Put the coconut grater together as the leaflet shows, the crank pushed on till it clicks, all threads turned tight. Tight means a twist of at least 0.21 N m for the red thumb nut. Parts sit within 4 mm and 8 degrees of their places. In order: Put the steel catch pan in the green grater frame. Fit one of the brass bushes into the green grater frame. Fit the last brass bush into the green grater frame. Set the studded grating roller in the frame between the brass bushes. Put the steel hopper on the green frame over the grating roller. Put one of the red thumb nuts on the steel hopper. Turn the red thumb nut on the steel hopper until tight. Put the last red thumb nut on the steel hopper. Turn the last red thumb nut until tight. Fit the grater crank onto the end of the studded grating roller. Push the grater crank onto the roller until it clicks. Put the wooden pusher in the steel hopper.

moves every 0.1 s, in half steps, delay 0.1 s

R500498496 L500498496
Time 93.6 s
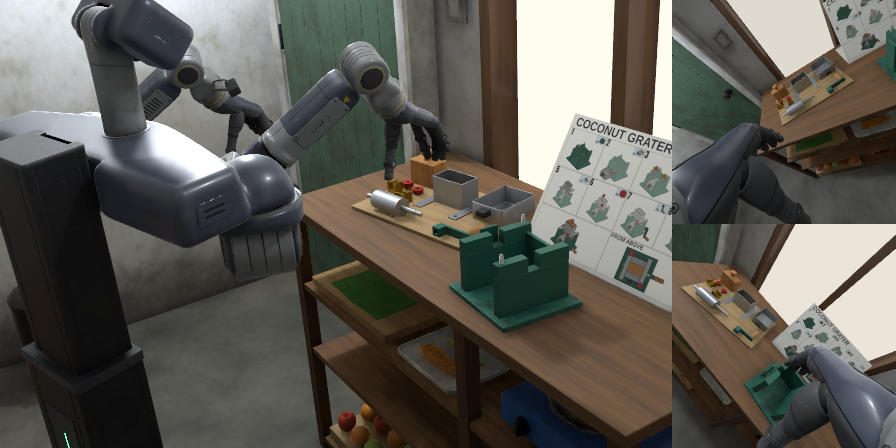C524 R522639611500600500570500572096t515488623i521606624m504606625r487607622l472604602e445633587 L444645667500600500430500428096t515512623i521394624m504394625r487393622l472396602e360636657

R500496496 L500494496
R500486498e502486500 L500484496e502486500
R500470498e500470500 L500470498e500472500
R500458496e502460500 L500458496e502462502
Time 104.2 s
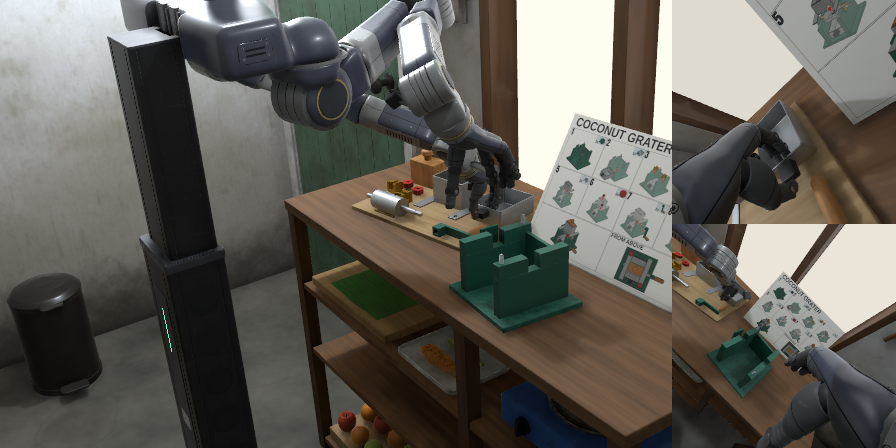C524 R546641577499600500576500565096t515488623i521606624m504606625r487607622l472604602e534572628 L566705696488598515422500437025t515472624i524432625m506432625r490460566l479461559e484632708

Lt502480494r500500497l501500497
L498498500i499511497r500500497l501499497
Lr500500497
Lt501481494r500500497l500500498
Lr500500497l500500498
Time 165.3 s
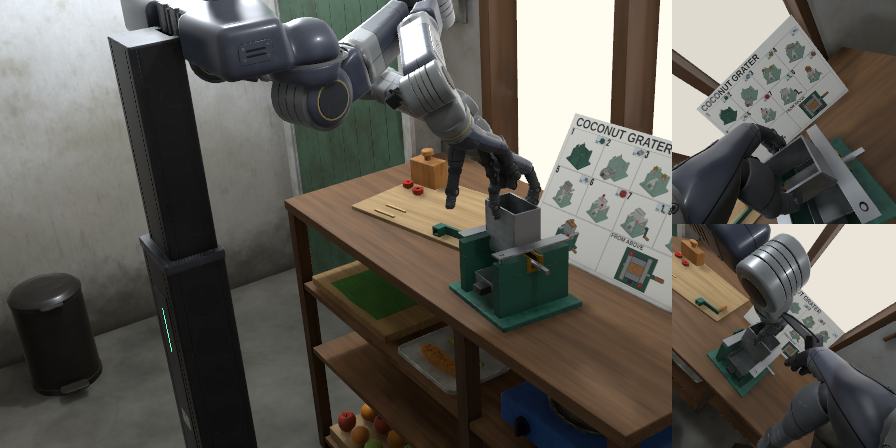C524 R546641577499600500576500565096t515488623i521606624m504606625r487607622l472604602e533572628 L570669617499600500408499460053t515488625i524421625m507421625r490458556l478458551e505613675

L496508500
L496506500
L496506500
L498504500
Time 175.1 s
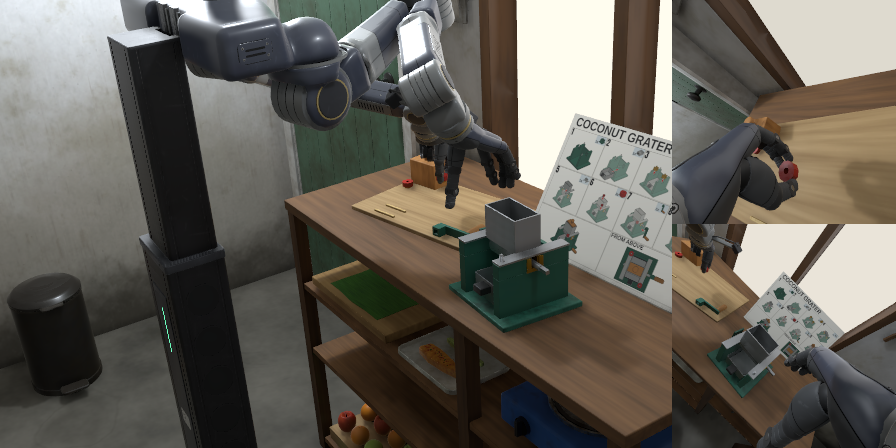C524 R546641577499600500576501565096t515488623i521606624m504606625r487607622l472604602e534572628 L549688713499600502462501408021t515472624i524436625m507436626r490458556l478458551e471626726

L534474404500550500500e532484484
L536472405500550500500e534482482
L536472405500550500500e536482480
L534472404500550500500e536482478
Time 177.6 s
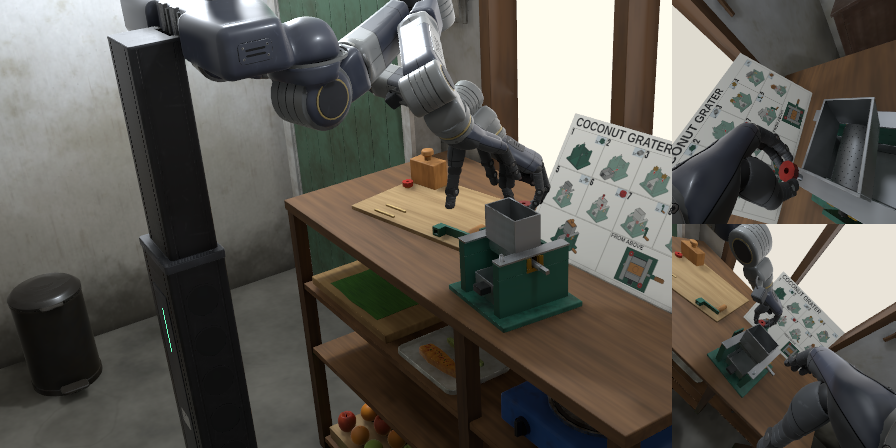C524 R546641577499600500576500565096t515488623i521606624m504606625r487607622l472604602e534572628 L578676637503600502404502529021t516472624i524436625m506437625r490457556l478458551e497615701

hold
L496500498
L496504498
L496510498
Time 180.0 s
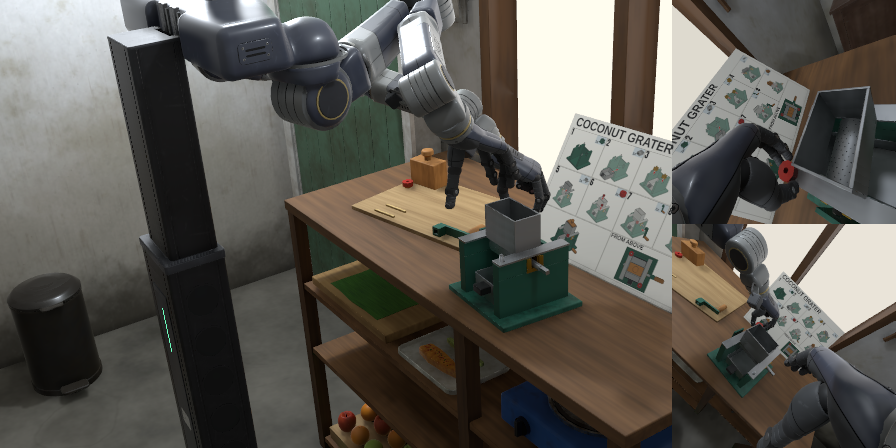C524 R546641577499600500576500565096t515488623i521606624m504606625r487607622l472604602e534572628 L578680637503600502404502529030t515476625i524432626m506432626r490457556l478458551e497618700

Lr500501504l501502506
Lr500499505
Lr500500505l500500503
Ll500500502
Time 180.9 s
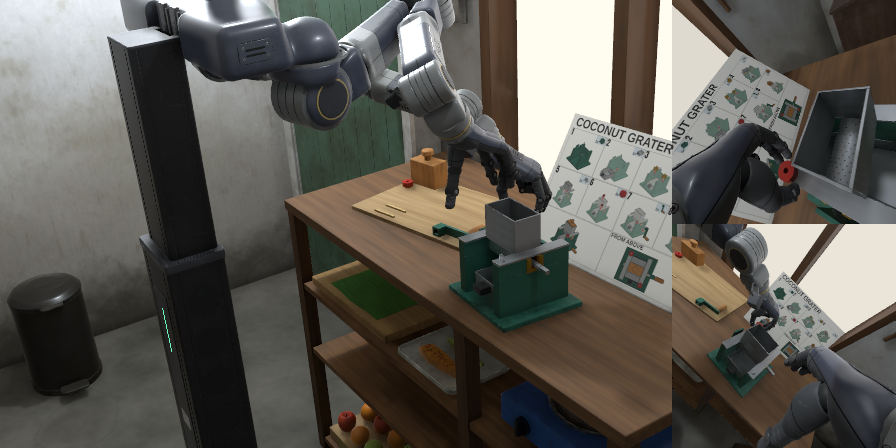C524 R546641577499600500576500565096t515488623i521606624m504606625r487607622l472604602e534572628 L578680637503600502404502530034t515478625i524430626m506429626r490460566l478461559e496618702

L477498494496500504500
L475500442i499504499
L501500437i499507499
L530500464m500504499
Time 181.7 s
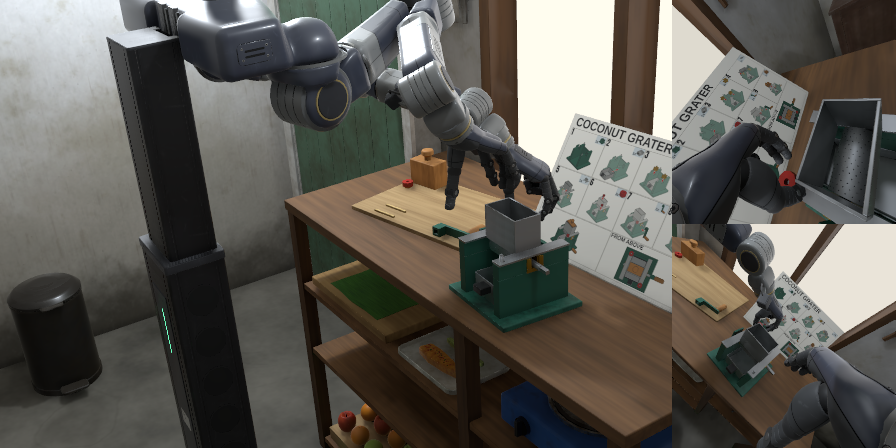C524 R546641576500600500576500565096t515488623i521606624m504606625r487607622l472604602e533572628 L581680640500600500404500529039t519483625i524430625m506429625r490460566l478461559e496618701

L451502475t497496499
L468498429t500499500
L500498426
L530498460t501501500i500506499e527488451
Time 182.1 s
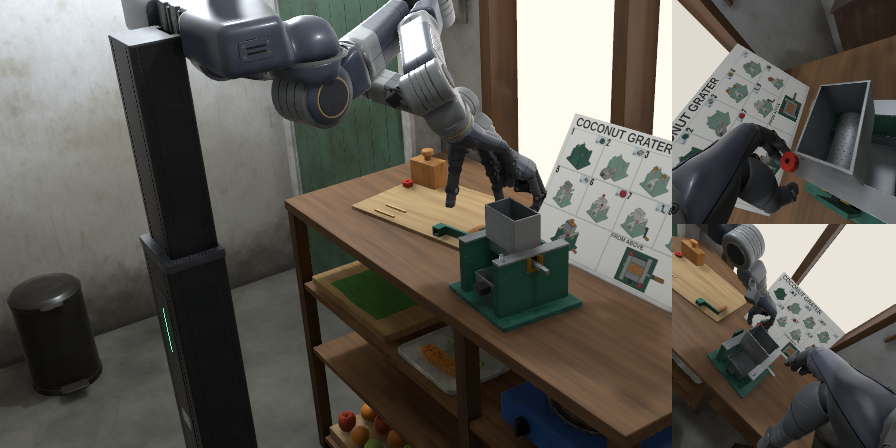C524 R546641578499600500576501565096t515488623i521606624m504606625r487607622l472604602e534572628 L575680634500600500404500529035t514477624i524427625m505426626r490460566l478461559e497619698

L541498524i500501500e511488487
L528498569
L492500573
L463500546t490493499
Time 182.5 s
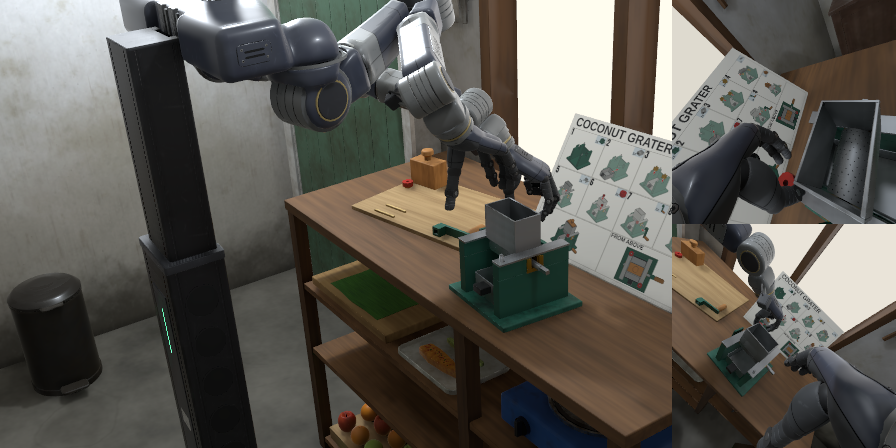C524 R546641576499600500576500565096t515488623i521606624m504606625r487607622l472604602e533572629 L581680639500600500404500529039t520483625i524429625m506429625r490460566l478461559e496618701

L453500475
L468498429t499499500e515498472
L500500426t501500500
L530500460i500506499
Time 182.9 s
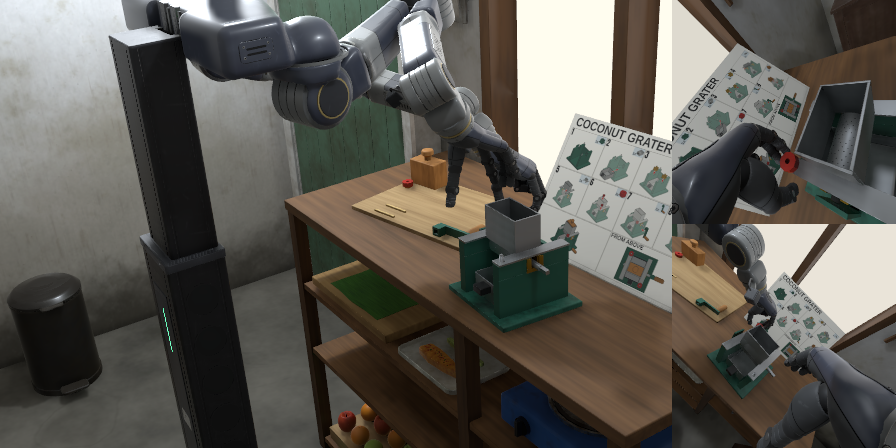C524 R546641578499600500576501565096t515488623i521606624m504606625r487607622l472604602e534572628 L575680635500600500404500529036t514477624i524427626m505426626r490460566l478461559e498618698

L541498524i500501500
L526498570
L492498573
L465500544t491493500e475502549
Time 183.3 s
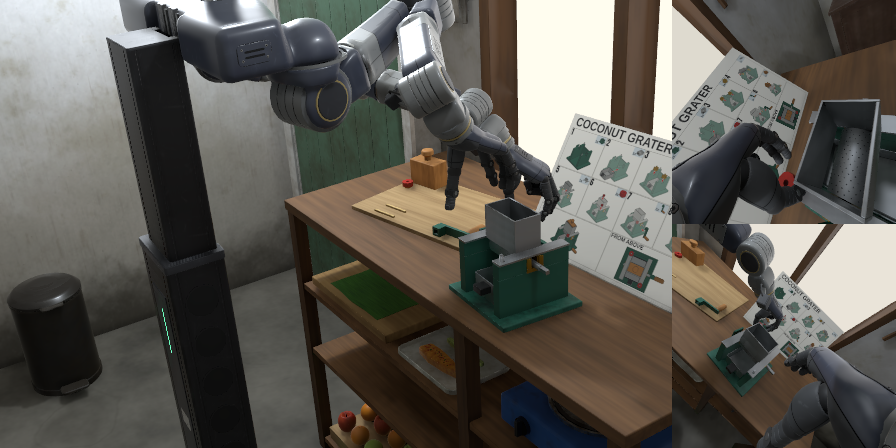C524 R546641576500600500576500565096t515488623i521606624m504606625r487607622l472604602e533572629 L581680639500600500404500529039t520482625i524429625m506429625r490460566l478461559e496619701

L455502475
L468498429t499499500
L498498426
L530498460i500505499
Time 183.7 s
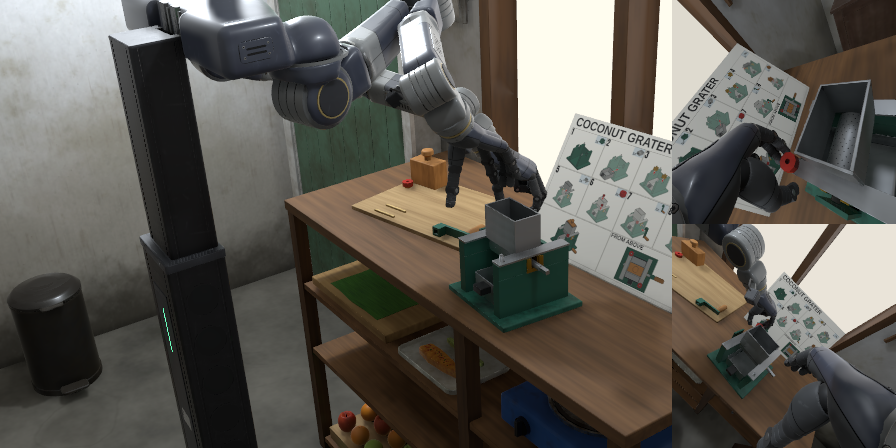C524 R546641578499600500576501565096t515488623i521606624m504606625r487607622l472604602e534572628 L575680637501600500404501528037t514477625i523425626m505426626r490460566l478461559e496619701

L541498526i500501500
L528498571e493496523
L492500573e479498549
L465500546
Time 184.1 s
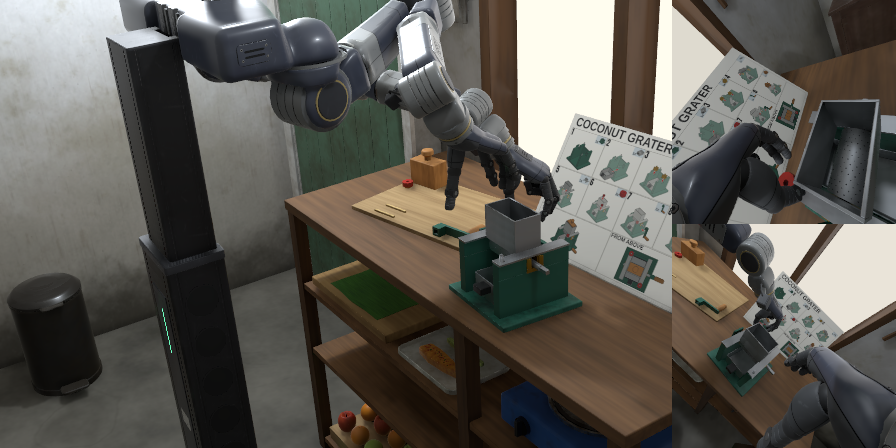C524 R546641576500600500576500565096t515488623i521606624m504606625r487607622l472604602e533572629 L581680639500600500404500529039t520483625i524429626m506429625r490460566l478461559e496618701

L453502475
L468498429
L498500426
L530500460i500505499m501503499
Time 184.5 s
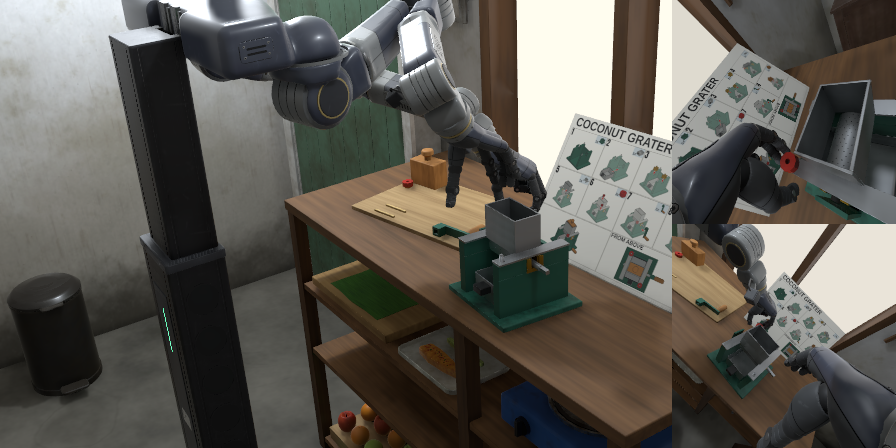C524 R546641578499600500576501565096t515488623i521606624m504606625r487607622l472604602e534572628 L576680634500600500404500529036t515477624i524427626m505426626r490460566l478461559e497620698

L541496526
L528498571i501500500e493494523
L492500573i500499500e481498546
L465498544t491493499
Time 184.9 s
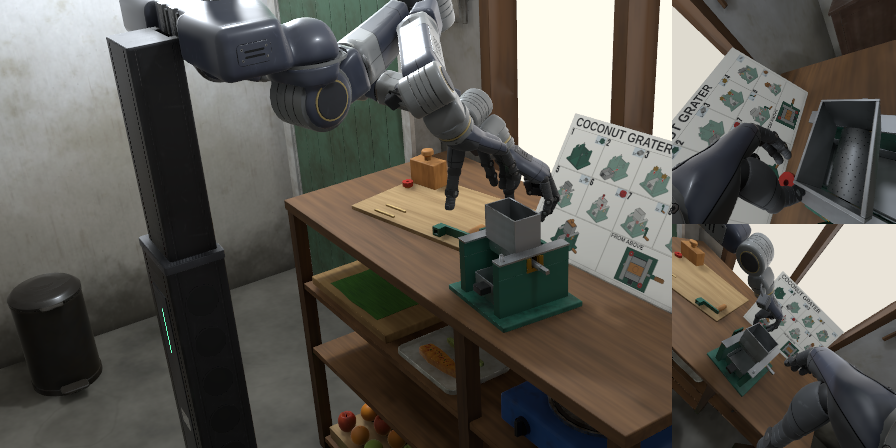C524 R546641576500600500576500565096t515488623i521606624m504606625r487607622l472604602e533572628 L581680639500600500404500529038t519482625i524430625m506429625r490460566l478461559e496618701

L453502475
L468498429t500499500
L498500426
L530500460t501500500i500506499
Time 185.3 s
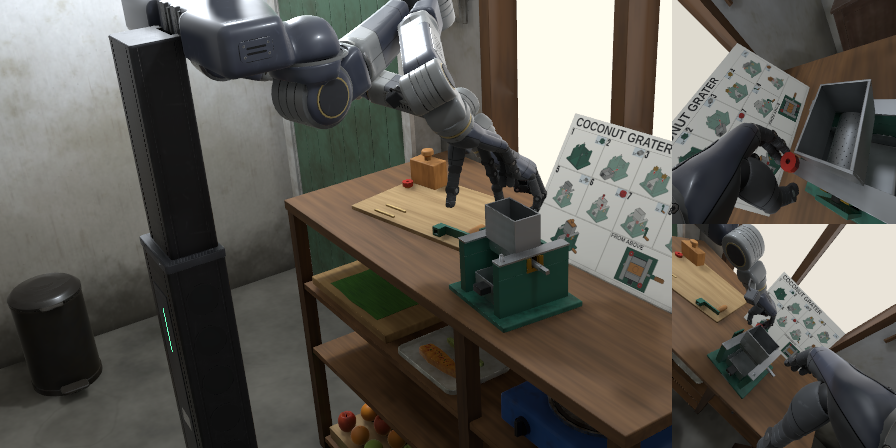C524 R546641578499600500576501565096t515488623i521606624m504606625r487607622l472604602e534572628 L575680637501600500404501528037t514477624i523425626m506426626r490460566l478461559e496620701

L541498526i500502500m500502500e510490485
L528498571e494494523
L492498573i500499500e481502546
L465500546
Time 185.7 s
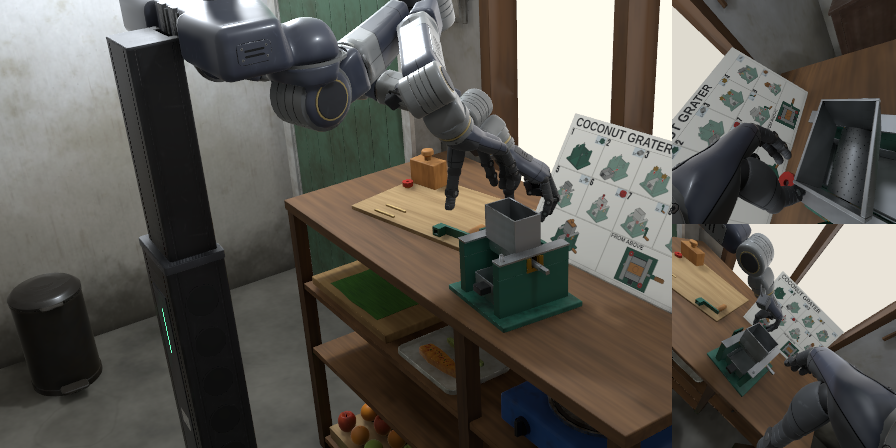C524 R546641576500600500576500564096t515488623i521606624m504606625r487607622l472604602e534572628 L581680636499600499404500530039t524483625i523430625m506429625r490460566l478461559e498619697

L453502475t497497500
L468498429
L500498426i501505500
L530500458
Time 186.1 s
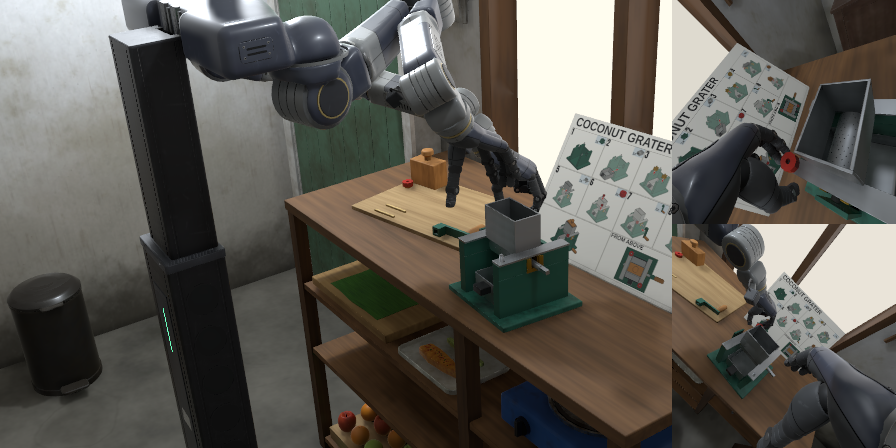C524 R546641578499600500576501565096t515488623i521606624m504606625r487607622l472604602e534572628 L576681635500600499404500529036t515477625i523427625m506426626r490460566l478461559e497620698

L539498524e510490485
L526498572e493494525
L492498573e479502547
L465500546i500499500
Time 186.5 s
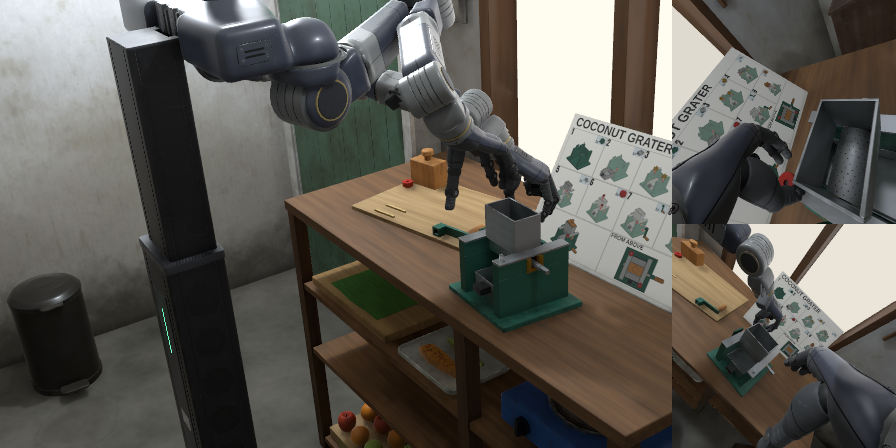C524 R546641576500600500576500564096t515488623i521606624m504606625r487607622l472604602e534572628 L581681636499600500404500529039t524483625i524430626m506429625r490460566l478461559e498619697

L455502475t497497499
L468498429t500499500
L498498426i500505499
L530500460i500505499
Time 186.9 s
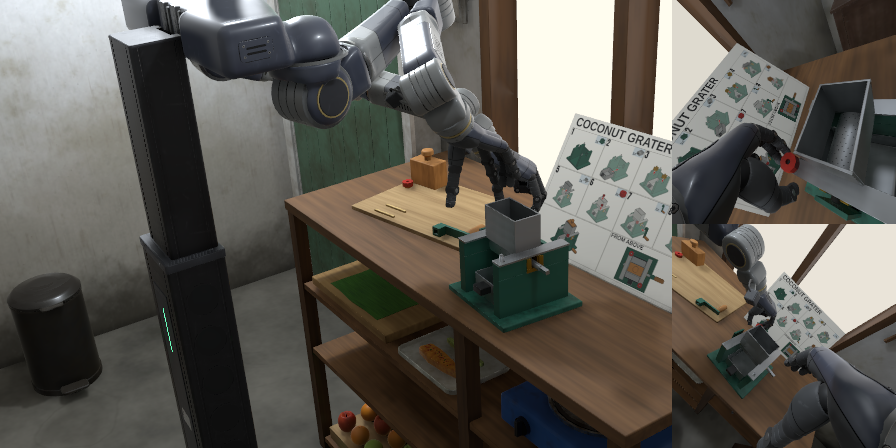C524 R546641578499600500576501565096t515488623i521606624m504606625r487607622l472604602e534572628 L575681637501600500404501528037t514477624i524425626m506426626r490460566l478461559e495620701

L541498526i500501500e511488487
L528498567
L499498548
L479500508t490493499
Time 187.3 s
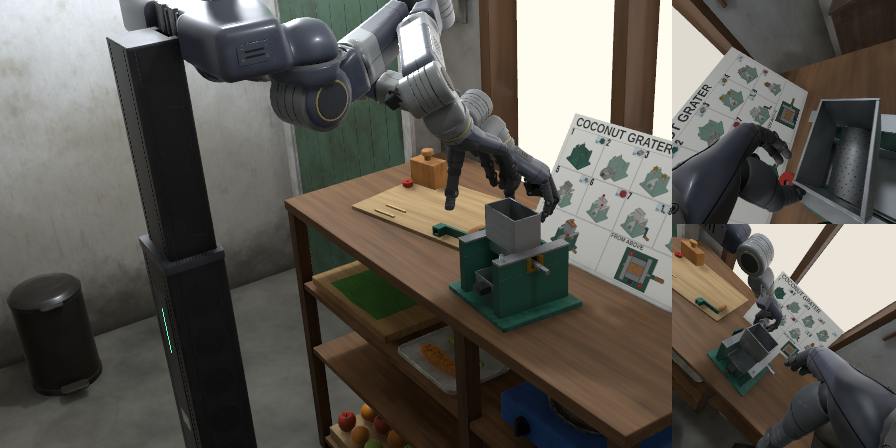C524 R546641576500600500576500565096t515488623i521606624m504606625r487607622l472604602e533572628 L581681638500600500404500529040t521484625i524429625m506429625r490460566l478461559e497619699

L476500485t494494498
Lt499498499
Lt501500500
L496498498
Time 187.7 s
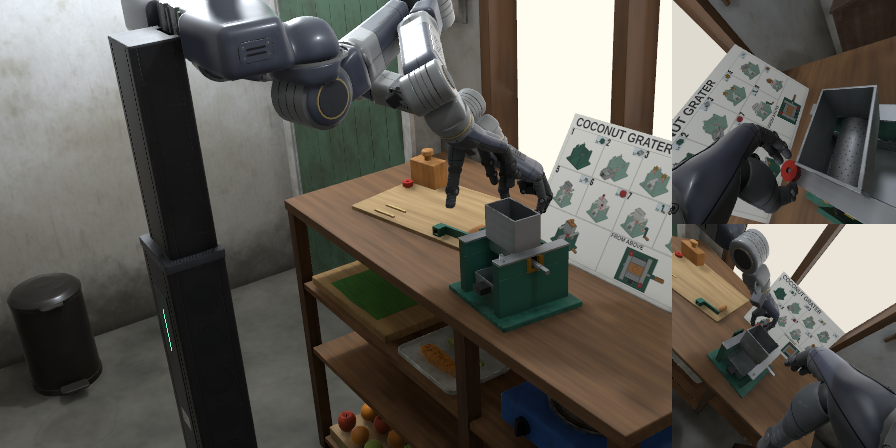C524 R546641577499600500576501565096t515488623i521606624m504606625r487607622l472604602e534572628 L578681637500600500404500529032t514476624i524429625m506429625r490460566l478461559e496620699

L494498505
L489500525t500501500
L482502536
L475500491
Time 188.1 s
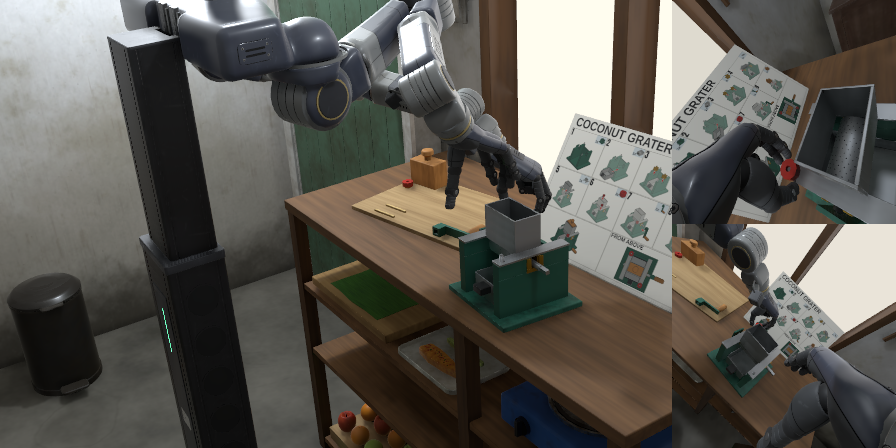C524 R546641577499600500576500565096t515488623i521606624m504606625r487607622l472604602e534572628 L578681639500600500404500529033t515477624i524429626m506429625r490460566l478461559e495620701

L475500440e515496472
L501502434i500508499
L530502462
L541498524i500501500
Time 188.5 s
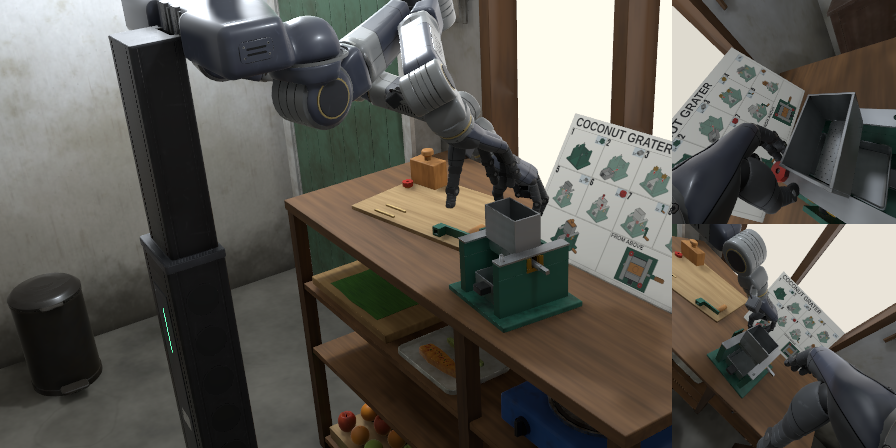C524 R546641577499600500576500565096t515488623i521606624m504606625r487607622l472604602e534572628 L577681632500600500404500529034t515477624i524430625m506429626r490460566l478461559e498620695

L528498569i500499500
L492498571
L462498540t492492499e475504549
L453500475t498497500e493502513
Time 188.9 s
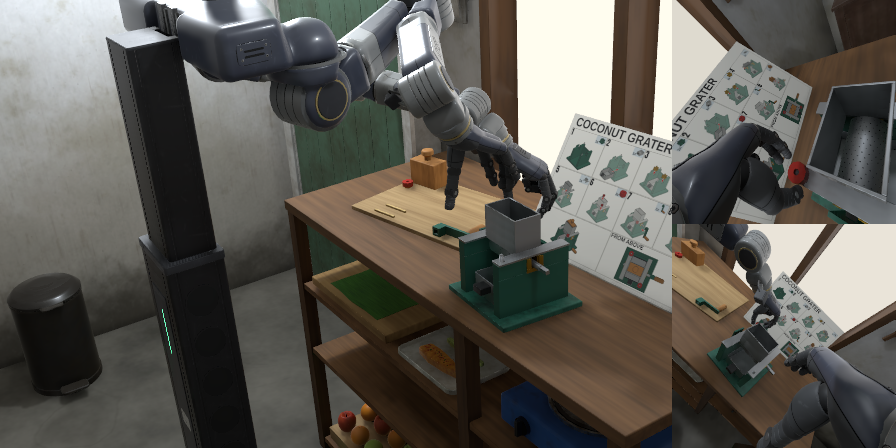C524 R546641576500600500576500565096t515488623i521606624m504606625r487607622l472604602e533572628 L580681641500600500404500529036t516480625i524430625m506429625r490460566l478461559e496620700

L468500429t500499500e513500472
L498500426
L528500459i500506499
L541498524i500501500
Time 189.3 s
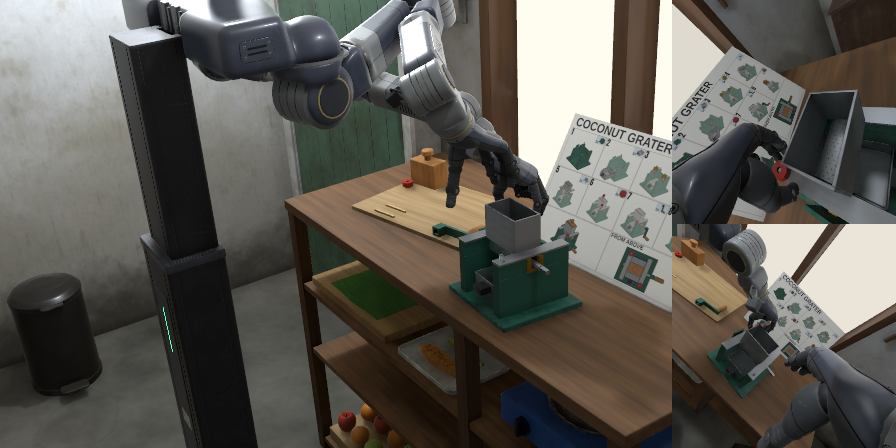C524 R546641577499600500576501565096t515488623i521606624m504606625r487607622l472604602e534572628 L577681632500600500404500529034t515477624i524429625m506428626r490460566l478461559e498620695

L528498569
L492498571
L463500546e475506549
L453502477t496497500e493502513
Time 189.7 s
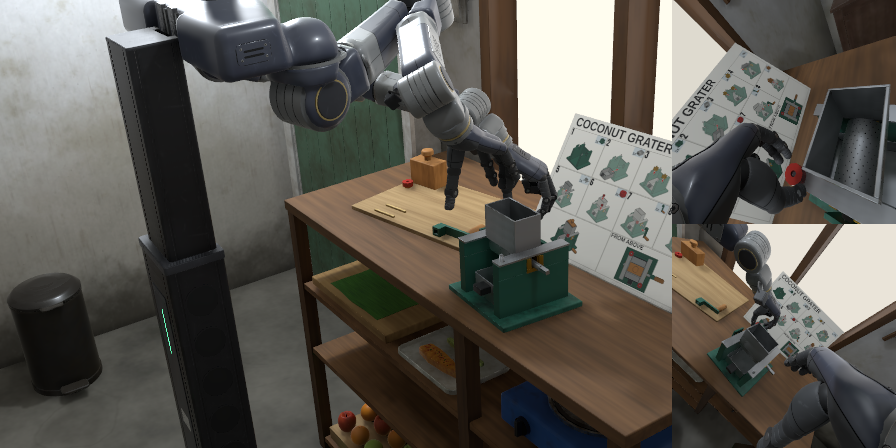C524 R546641577499600500576500565096t515488623i521606624m504606625r487607622l472604602e533572629 L579681642500600500404500529035t516479625i524429625m506429625r490460566l478461559e494621703

L468500431t499499500
L500498426
L527498453i500507499
L538498520i500502500
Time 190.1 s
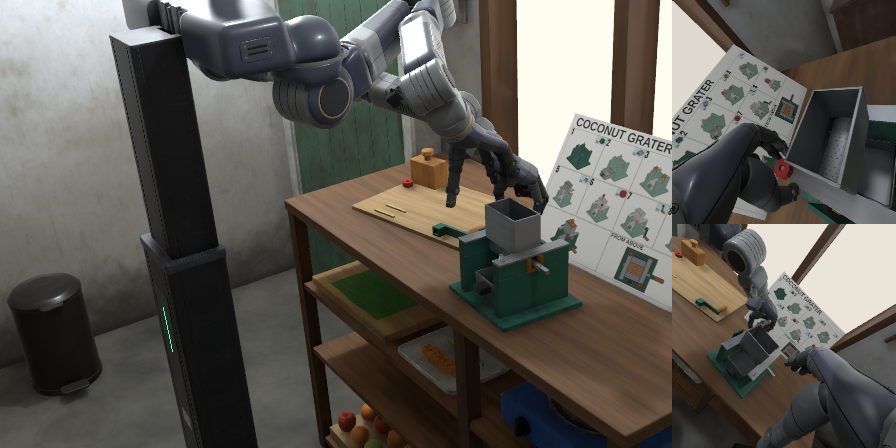C524 R546641577499600500576501565096t515488623i521606624m504606625r487607622l472604602e534572628 L577681632500600500404500529034t515477624i524429625m506429626r490460566l478461559e498620695

L527498565
L499498548i500499500
L477500515t490498500e494500517
L479500496t488496499e499496508
